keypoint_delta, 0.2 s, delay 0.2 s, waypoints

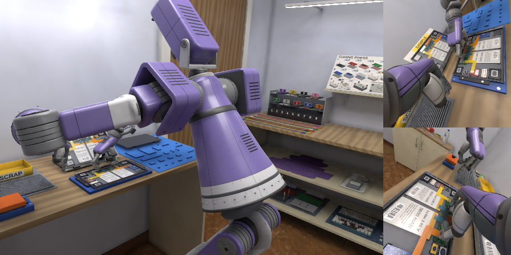R -342 495 1121, 6 100 -6, -72 0 -70, 27, tips 16 18 106, 16 77 108, 6 43 70, -10 40 63. L -458 440 976, 0 100 0, 4 0 -100, 0, tips 21 -44 80, 17 -48 125, 7 -43 74, -10 -40 66. Base. Camera 1316, 1 25 97, 100 -5 0

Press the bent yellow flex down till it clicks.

R501502500498500497504500503t500501500i500497500m500500500r500500501 L499500500501500500501500500t501499501i500500500m500500500r500499500 B500501500
